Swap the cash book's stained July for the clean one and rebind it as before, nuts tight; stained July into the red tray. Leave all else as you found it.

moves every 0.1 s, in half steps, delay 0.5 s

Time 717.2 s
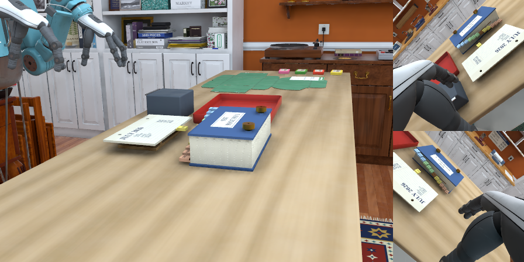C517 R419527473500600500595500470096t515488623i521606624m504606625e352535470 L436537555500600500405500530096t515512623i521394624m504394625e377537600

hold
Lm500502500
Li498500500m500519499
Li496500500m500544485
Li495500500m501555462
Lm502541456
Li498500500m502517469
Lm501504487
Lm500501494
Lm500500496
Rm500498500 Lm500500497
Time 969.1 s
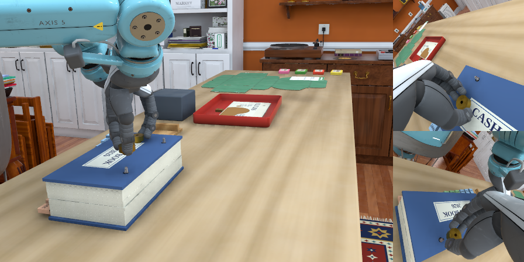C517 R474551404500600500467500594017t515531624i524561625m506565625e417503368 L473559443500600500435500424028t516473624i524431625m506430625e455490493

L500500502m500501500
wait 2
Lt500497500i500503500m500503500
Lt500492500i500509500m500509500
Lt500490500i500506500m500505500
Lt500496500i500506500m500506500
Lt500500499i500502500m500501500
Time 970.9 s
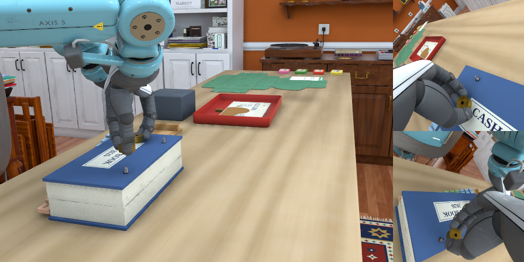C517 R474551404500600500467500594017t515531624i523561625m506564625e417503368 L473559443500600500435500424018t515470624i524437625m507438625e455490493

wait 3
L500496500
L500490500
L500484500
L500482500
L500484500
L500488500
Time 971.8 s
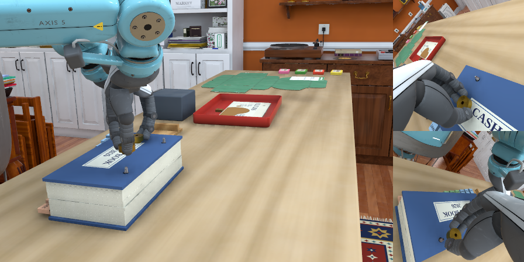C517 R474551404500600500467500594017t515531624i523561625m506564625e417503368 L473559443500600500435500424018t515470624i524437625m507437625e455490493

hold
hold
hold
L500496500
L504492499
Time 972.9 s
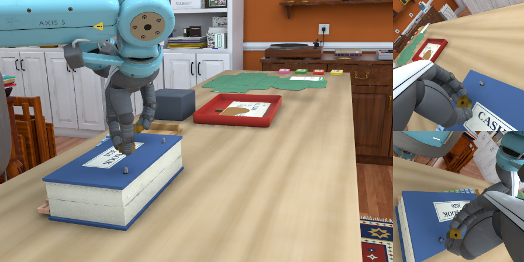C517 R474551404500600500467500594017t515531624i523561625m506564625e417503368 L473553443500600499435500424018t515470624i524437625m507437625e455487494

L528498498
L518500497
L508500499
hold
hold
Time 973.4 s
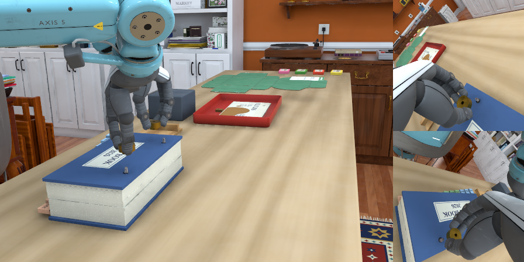C517 R474550404501600500467500594017t515531624i523561625m506564625e417503368 L482552442500600500435500424018t515470624i524437625m507437625e454487492

R500504500 L500504500
R498510498 L500508500
R498516498 L500512498502500500500
R496518499 L500514498
R496516499 L500514498
R498514498 L502512500
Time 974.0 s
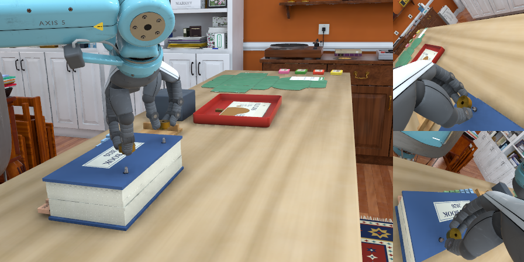C517 R474551404500600500467500594017t515531624i523561625m506564625e417503368 L486552442500600500435500424018t515470624i524437625m507437625e454488492

R500512500 L500510500
R500508500 L500508500
R500506500
R500504500 L500502500
L500502500
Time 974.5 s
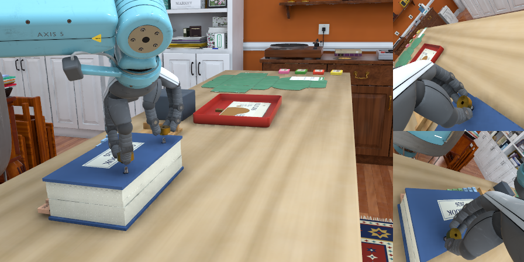C517 R473554404500600500467500594017t515531624i523561625m506564625e416505367 L486555441500600500435500424018t515470624i524437625m507437625e454490491

R500502500
Rt499509498i500497500
hold
R500500500 Lt501486496m499507497
R500502500 L500500500t501485495i498508498
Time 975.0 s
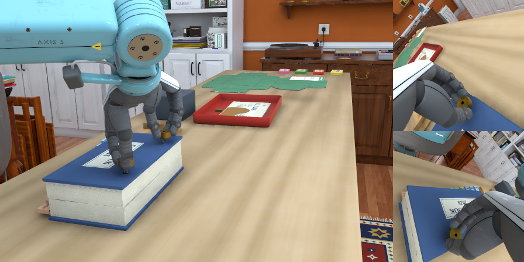C517 R473556403500600500467500594017t515531624i523561625m506564625e416507367 L486557441500600500435500424018t515470624i524437625m507437625e454491491

L500502500
R500502500 L500504500
R500504500 L500504500
hold
R500502500500502500500 L500502500500504500500
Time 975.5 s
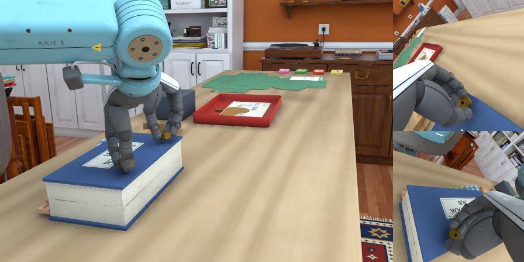C517 R473557404500600500467500594017t515531624i524561625m506564625e416507367 L486557441500600500435500424018t515470624i524437625m507437625e454491491

R500500500500514500500 L500502500500516500500
R500500500500530500500t501510497i499497499m500494498 L500500500500530500500
R500502500500548500500 L500500500500548500500e507480533
R500502500500562500500e458488440 L502500500500562500500
R500500500500570500500m500493498 L502498500500568500500
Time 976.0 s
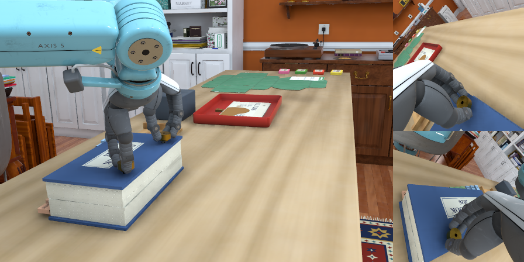C517 R473557404500600500467500594017t514531624i524561625m506565625e416507367 L486558441500600500435500424017t515469624i524436626m506438625e454491491

R500502500500572502500t502512497i499495499m500492498 L502500498500570500500
R500502500500570500500t502513496i499495498m499491497 L502500498500570500500
R500500500500570500500t502514496i499494498e464466465 L502498498500570500500e503492562
R500500500502570500500 L502498498500570502500
R500502500502570500500 L500498498500568502500
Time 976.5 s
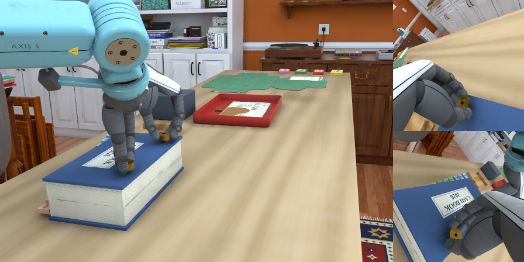C517 R473557404501600500499500600017t515531624i524561625m506565625e410506357 L486558441500600501413501450017t515469624i524437626m506438625e456488498

R500500500500570500500e488440502 L500498498498568500500e501500561
R500500500500570502500 L500500498498570500500
R500502500500570502500 L500498498500570500500
R500502500500572502500 L500498498500570502500
R500500500500572500500 L499500496500570502500
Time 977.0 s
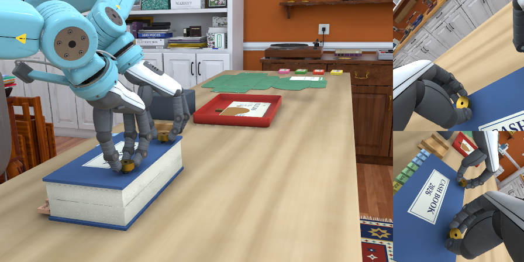C517 R473557404500600500560500580016t515531624i524561625m506564625e400499346 L486558442500600501401500513017t515470624i523437626m506438625e458486514

R500500500500572500500e525490529 L499498496498570500500
R500500500500572500500 L499498496498570500500
R500500500498572500500e535490545 L500498498500570500500
R502500500498572502500 L500498498500572500500
R502500500500572502500 L498498498500572500500
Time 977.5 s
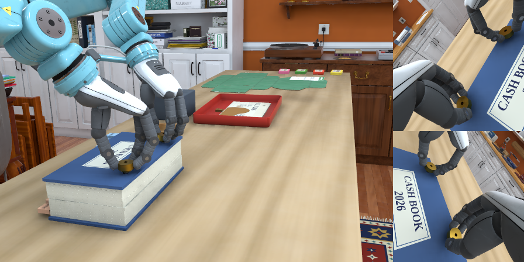C517 R473558405500600500596500528016t515531624i524561625m506564625e400487349 L486558442500600501429499570017t515470624i523437626m506438625e458488527

R500500498500572500500t500511496i499496498m500492497e534498553 L497498496500572500500
R500500498498572500500t500509498i499497499m500494498 L497498496500572500500
R500500500498570500500 L498498498500570502500t499484495m500505498e506524445
R500500500500570500500 L498498498502570502500
R500500498500570500500t500509497 L496498499502572500500
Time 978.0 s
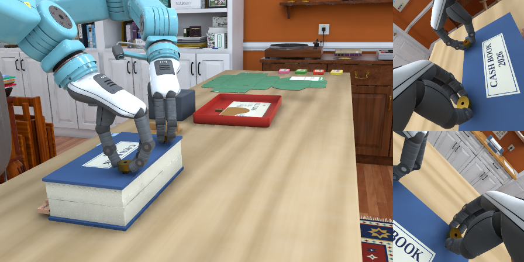C517 R474558405500600500593500464016t515531624i524561625m506564625e407484359 L486558441500600501485499599017t515470624i523437626m506439625e459497531

R500500498500568502500 L496500499500570500500
R500500500500554500500e518514542 L496500499502558500500
R500500500500538500500 L496498499502542500500
R498500500500520500500t500511497i500495499m500493497 L496498499502522500500
Rt501512497m500492497 L498498498502508502500
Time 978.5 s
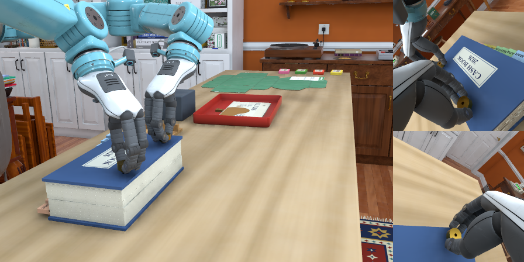C517 R474558404501600500551500414017t515531624i523562625m506565625e416486373 L486558441500600500548500588017t515470624i523437626m506439625e461506519

Rt501514496i499494498m500491497
R498500500500500500500
hold
hold
Rt500510497i499496499m500493498 Lt499488497i500506498m500504498
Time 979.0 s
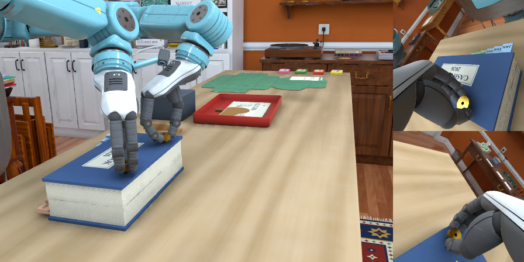C517 R474558404500600500510500401017t515531624i524561625m506564625e420490382 L486558441500600499581500559017t515470624i523437626m506439625e459507503

Rt500503499i500499499m500498499 Lt500496499i500502499m500501499
R500498500t500499500i500501500m500501500 Lt500501500i500499500m500499500
Rt500499500i500501500m500501500 Lt500501500i499498500m500499500
Rt500498500i500502500m500502500 Lt500501500i499498500m500498500
Rt500498500i500502500m500502500 Lt500501500i500497500m500497500
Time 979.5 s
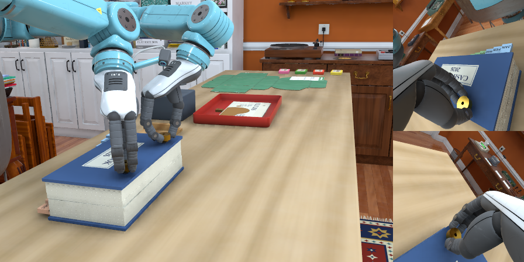C517 R474558404500600500509500400017t516531624i524561625m506564625e420490382 L486558441500600500581500558017t515470624i524437626m506439625e459508502

R500500500t500494500i500507500m500505500 L498500500t500505499i500493500m500493500
Lt500506499m500493500
Ri500505500 Lt501505500i500496500
Lt500501500
R500500500500498500500 L500500502500498500500t500499501
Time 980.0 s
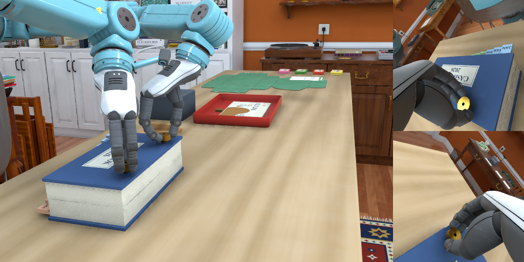C517 R474557404500600500509500400021t516529624i524564625m506567626e420490382 L486558441500600500581500558023t515473625i523435625m506437625e459507502

R500500500500486500500 L500500500500486500500
R500500500500470500500 L500500500500470500500
R498500500500452500500 L502500502500452500500t500499500e508490568
R498500502500438500500e477478455 L502500502500438500500
R498500500500432500500 L500498500500432500500
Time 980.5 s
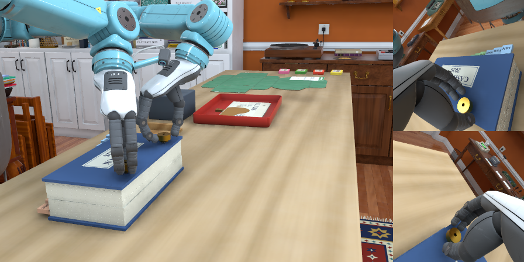C517 R474557404500600500510500400032t516523624i524570625m506571626e420490382 L486558441500600500581500558035t515479624i523429625m506429625e459507502

R498498500500430500500 L500498500500430500500
R498500500502430500500e470488448 L500500500498430500500
R498500500502430500500 L500500500498430500500
R498500498500430500500 L500498500498430500500
R498500498500432500500 L500498500500430500500e491442520
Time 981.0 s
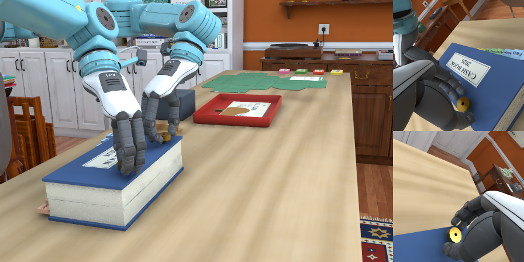C517 R474558404500600500548500412033t516523624i524570625m506571626e417487375 L486558441500600501552499585033t515477625i523429626m506429625e461506515

R500500498500434500500 L500500500500430500500
R500500498502434500500e468502460 L498500498498432500500
R500500498502432500500 L498500498498432500500
R500500498500430500500 L500500500500430502500
R500502498500430500500 L502500500500428500500
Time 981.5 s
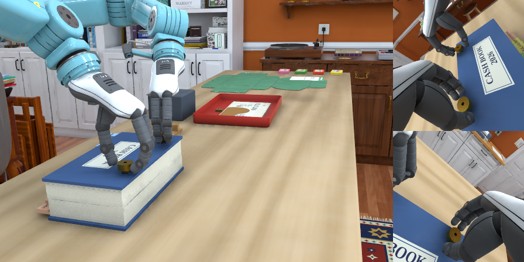C517 R473558404500600500591500460033t516523624i524570625m506571626e409484361 L486558441500600501490499600033t515477625i523429626m506429625e459499530

R500500498500430500500 L502498500500428498500
R500498500500432500500 L500498498500430500500
R502498500500432500500 L500500498498432500500
R502500498500432500500 L500502500500432500500e498490448
R500502498500430500500 L500500500500430500500
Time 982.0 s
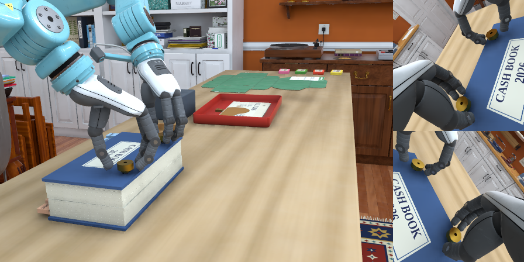C517 R473558404500600500598500522033t516523624i524570625m506571626e401486350 L486558441500600501433499574033t515477625i523429626m506429625e457484527

R498502498500428500500 L500498498500430500500
R500500500500428500500 L500500498500430500500
R500500502500428500500e536528537 L500502500500430500500e492506434
R500502500500428498500 L500502500500430500500
R502500500500430498500 L500500500502432500500
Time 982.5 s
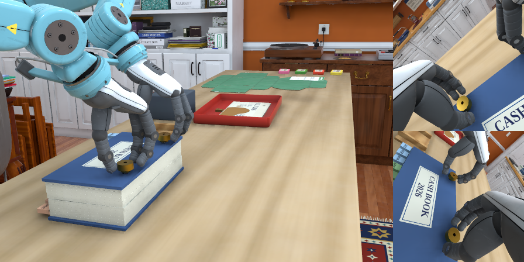C517 R473557404500600500566500575033t516523624i524570625m506571626e399494347 L486558441500600501402500519033t515477625i523429626m506429625e457483516

R502500500500432500500t500501500i500499500m500497499 L500500500502432500500t500498500i500502500m500501500
R502500500498442500500t500507500i500493500m500494499 L500500498500442498500t500494500i500508500m500507500
R500500500498456500500t500510500i500490500m500495500 L500500498500458498500i500511500m500510500
R500500500500474500500t500504500i500495500m500496500 L500500500500476500500t500495500i500506500m500504500e493504481
Rt500498500i500496500m500496500 Lt500495500i500501500
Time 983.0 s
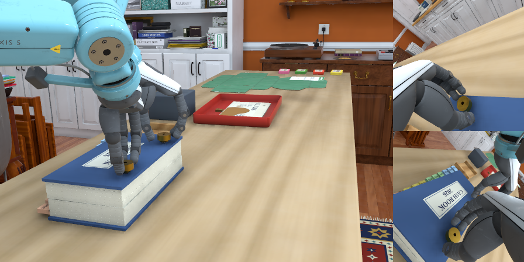C517 R473557404500600500506500600033t516523624i524570625m506571626e407505354 L486558441500600500411500455033t515477625i523429626m506429625e455484500

Ri499500500m500495500 Lt500499499i500503499m500501499
Rt499502500i499499500m500500499 Lt500494498i499506498m500505498
Rt500508499i499497499m500499499 Lt501489496i499510497m500508497
Rt500512497i499495498m500497498 Lt501485495i498510497m500508497
Ri499494498 Lt501486496
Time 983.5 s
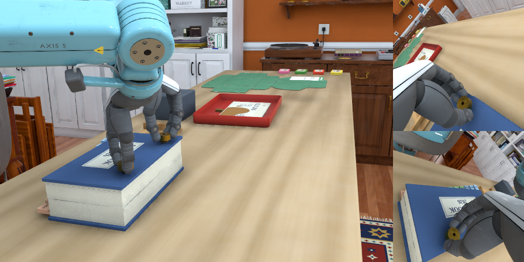C517 R474557404500600501467499594021t516529625i524563625m506566625e417507368 L486558441500600500435500424021t515472625i524437626m506436625e453488489

R500500498t501511497i499493498m500495498
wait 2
R500502500498514500500t501511497i499492498m500494498e491492483 L498500500500514500500
R500502500498530498500 L498500500500532500500
R500502498498550498500t501513497 L498500500500550500500
R502502498500564500500t501514496i499492498m499493498 L498500500500562500500
R500502498500570500500e454486438 L498500500500568500500e508476555
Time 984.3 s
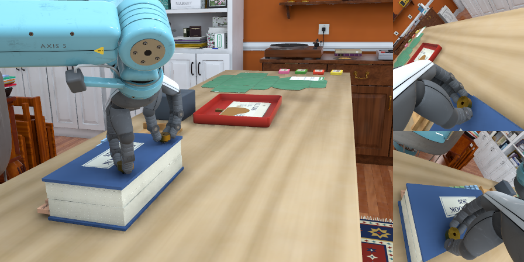C517 R474557404500600501467499594018t516530624i524563625m506563624e417507368 L486558441500600500435500424018t516470624i524437625m506437625e453488489

R500502498500570498500 L498500500500572502500
R500502498502570498500t502514496 L498498500500572502500
R500502498502572500500e462466465 L498498500500572500500
R500502498500572500500 L498500500498570500500
R500502498500570500500 L498500500498570500500e504498564
